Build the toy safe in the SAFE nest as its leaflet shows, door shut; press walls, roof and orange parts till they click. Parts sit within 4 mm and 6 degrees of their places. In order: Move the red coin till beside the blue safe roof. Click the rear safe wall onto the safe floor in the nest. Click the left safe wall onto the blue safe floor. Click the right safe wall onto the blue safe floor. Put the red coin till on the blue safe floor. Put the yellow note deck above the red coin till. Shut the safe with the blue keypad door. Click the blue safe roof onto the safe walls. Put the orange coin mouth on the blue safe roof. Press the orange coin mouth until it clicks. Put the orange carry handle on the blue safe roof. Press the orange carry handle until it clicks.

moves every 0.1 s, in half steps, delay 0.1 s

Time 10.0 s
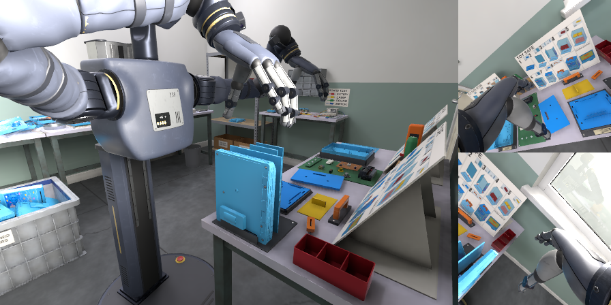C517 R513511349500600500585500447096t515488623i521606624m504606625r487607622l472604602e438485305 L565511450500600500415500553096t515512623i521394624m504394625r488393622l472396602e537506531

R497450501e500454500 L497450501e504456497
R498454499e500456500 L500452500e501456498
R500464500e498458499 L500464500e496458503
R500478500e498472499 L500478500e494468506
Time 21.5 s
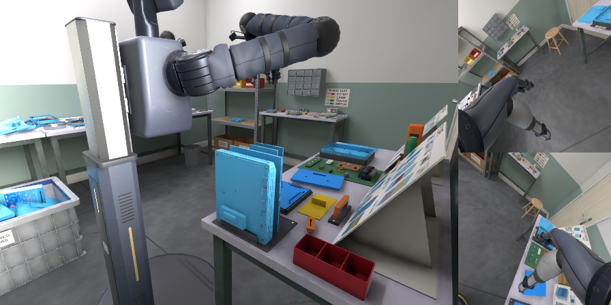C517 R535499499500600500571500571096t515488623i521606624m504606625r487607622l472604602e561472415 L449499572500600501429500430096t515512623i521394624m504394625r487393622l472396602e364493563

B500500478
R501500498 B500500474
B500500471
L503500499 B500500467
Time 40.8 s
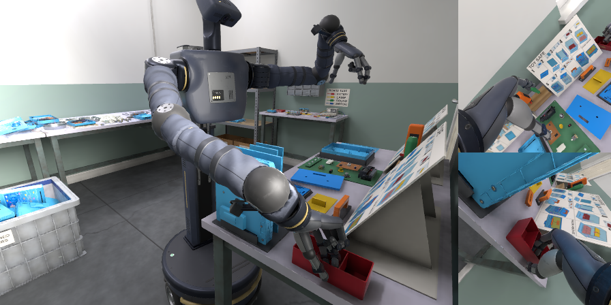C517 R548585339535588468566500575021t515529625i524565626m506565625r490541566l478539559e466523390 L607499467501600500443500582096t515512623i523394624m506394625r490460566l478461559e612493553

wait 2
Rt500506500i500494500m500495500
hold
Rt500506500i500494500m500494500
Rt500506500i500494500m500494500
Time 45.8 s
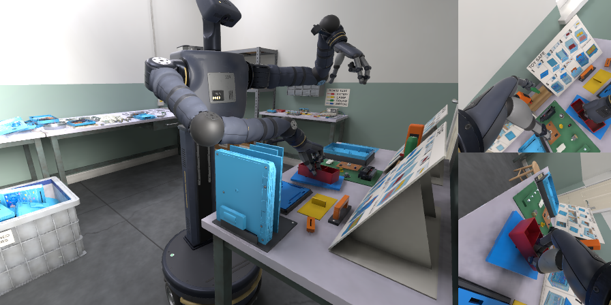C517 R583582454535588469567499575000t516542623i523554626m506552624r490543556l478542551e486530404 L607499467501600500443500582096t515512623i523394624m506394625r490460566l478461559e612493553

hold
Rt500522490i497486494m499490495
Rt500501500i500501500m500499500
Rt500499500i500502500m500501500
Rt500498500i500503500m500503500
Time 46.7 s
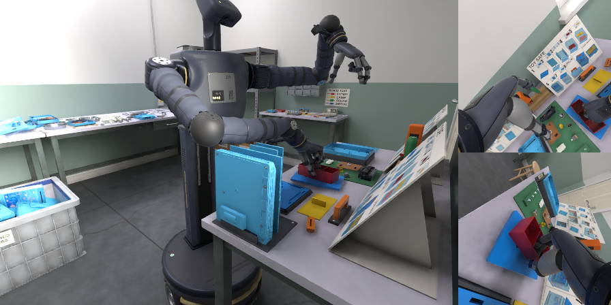C517 R583582454535588469567500575011t516534624i523561625m506560624r490542557l478541552e486530404 L607499467501600500443500582096t515512623i523394624m506394625r490460566l478461559e612493553

Ri501506500m500507501r500499504l501498503
Rl501498503
R500490500i501501500r500500502
R500474500i500499500m500499500r500500502e504480493
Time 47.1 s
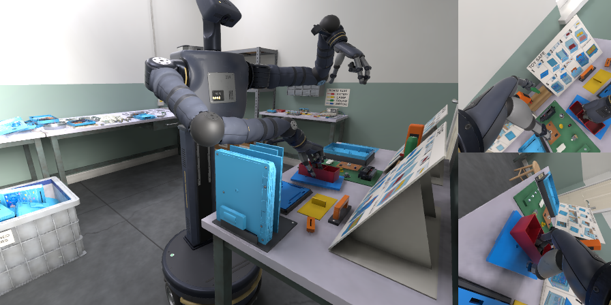C517 R583582454535588469567500575024t516530624i524568625m506568625r490540562l479539557e486530404 L607499467501600500443500582096t515512623i523394624m506394625r490460566l478461559e612493553

R500460500i500498500m500498500r500500502l500500502
R498454499i500497500m500497500r500500502
R498462499i500497500m500497500r500500502
Rr500500502l500501501
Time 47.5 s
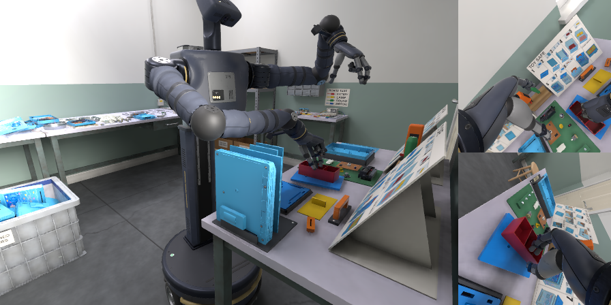C517 R582574454536588469566500575021t516529624i524566625m506566625r490540565l478538559e487525402 L607499467501600500443500582096t515512623i523394624m506394625r490460566l478461559e612493553

hold
hold
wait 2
R491496491t500501500i500499500m500498500 L493518501500508500500t500492501i500511501m500508500
R481492481t501511497i499494498m500494497r500501498l501500498 L487536500500518500500t500488501i500515501m500512500
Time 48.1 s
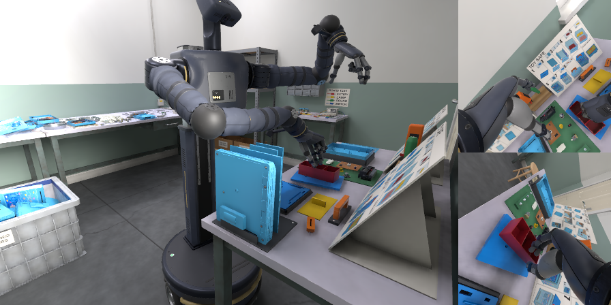C517 R582572454535588469566500575020t516529624i524565625m506564625r490540566l478539560e487524402 L607499467501600500443500582096t515512623i523394624m506394625r490460566l478461559e612493553

R477488474t500503499i499498499m500498499r500501500l501500500 L481554501500526500500t500487501i501513500m500512500
R476490473t501511497i499494499m500494498r500500498l500500498 L479562500500530500500t500488500i501511500m500512500
R475490475t499498501i500502501m500501501r500500501l500500501 L478564502500532500500t500487500i500512500m500512500
R473488474t500507498i500497499m500497499r500500498l500500499 L481560501499534502500t500488500i500512500m500512500
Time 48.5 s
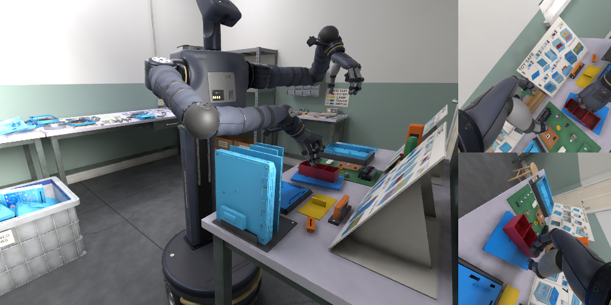C517 R578571449535588469567500575009t516536622i523560624m506560624r490541565l479539559e483523398 L603509467501600500458500591072t515497624i524412625m506409625r490460566l478461559e609494561

R467484469t499492503i501504501m500505502r500500501l500500501 L481554501499534502500t500488500i500512500m500512500
R458476460 L482552500500534500500t500490500i500512500m500512500
R446464449504500505500t499492502 L479554498500536500500t500491500i500511500m500512500
R436452437509500509500 L477558497500536500500t500491500i500506500m500511500
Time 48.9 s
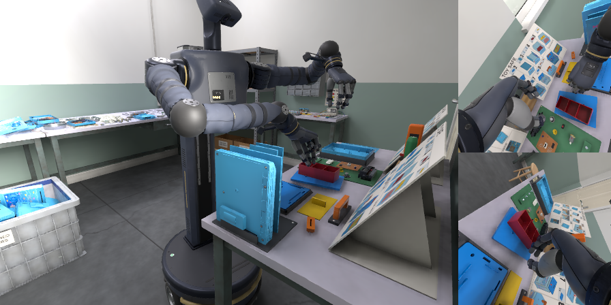C517 R571567442536588469566500575014t515533624i524562625m506562625r490540565l479539559e475520392 L599521467500600500482500598040t515482624i524428626m506425625r490460566l478461559e606493568

R431442434512500511500e424442460 L475564496499534502500t500491500i500504500m500505500
R433438435512500511500e421442465 L474568498499532502500t500496500m500503500
R434434436512500511500e425446474 L478562499500526500500t500500499
R435432438511498513500 L482548500500518500500t500494498i499504499m500505499r500500498l501500499
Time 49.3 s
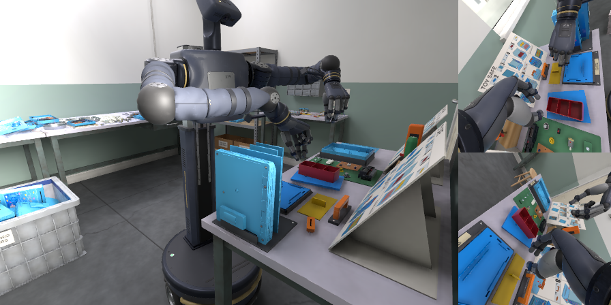C517 R557556429530592475566499575018t515531624i524563625m506563625r490540566l478539559e459510384 L594535466500600500508500600022t515472625i524436626m506434625r490460566l478461559e605493569

R435430438511498513500 L489526499500510500500t500498500i500499500m500501500r500500499l501500500
R436434437511500513500 Li500499500
R435436434513500514500 Lr500500501
R435440431513500514500
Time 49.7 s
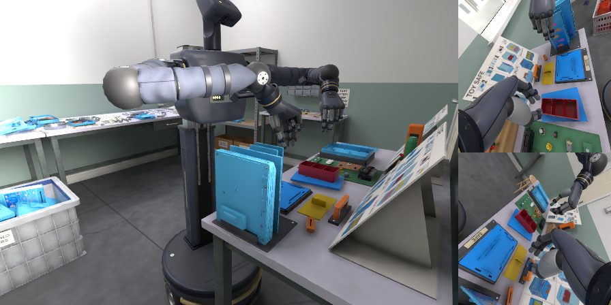C517 R543542416522596483566498575018t515530624i524563625m506563625r490540566l478539559e443501381 L592541466500600500517500599019t515470624i524436625m506437625r490460565l479461559e605494569

R434450424515500515500
R432462419517500516500e455484503
R432480414518500517500e461490504
R437496414518500517500e473496504
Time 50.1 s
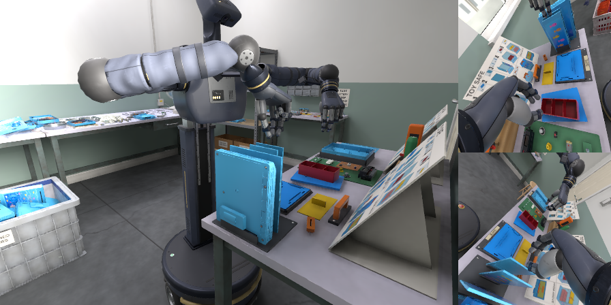C517 R528531401513599493566497575018t515530624i524563625m506563625r490540566l478539559e431498381 L592541466500600500517500599019t515471624i524436625m506436625r490460566l479461559e605495569

R452514429513500514500
R467524451507500508500
R485516474
R496506491501500503500
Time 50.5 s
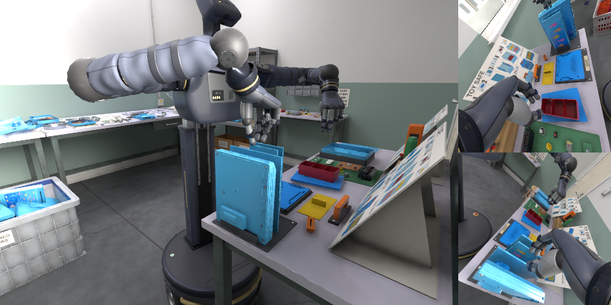C517 R517533387504600503566495575018t515530624i524563625m506563625r490540566l478539559e426498382 L592541466500600500517500599019t515471624i524436625m506436625r490460566l479461559e605494569

R500500500
hold
hold
R500514500 L500500500
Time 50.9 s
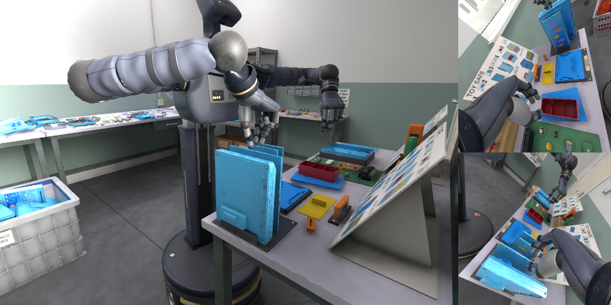C517 R517534386503600503567496575018t515530624i524563625m506563625r490540566l478539559e427498382 L592541466500600500517500599019t515471624i524436625m506436625r490460566l479461559e605494569

R499530502
R499540502
R500540500
R500532500
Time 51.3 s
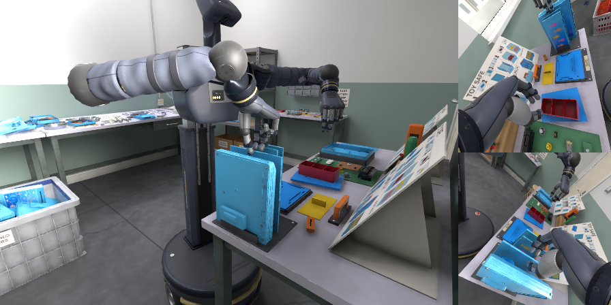C517 R517539386503600503567496574018t515530624i524563625m506563625r490540566l478539559e426501382 L592541466500600500517500599019t515471624i524436625m506436625r490460566l479461559e605494569

R500524500
hold
hold
hold
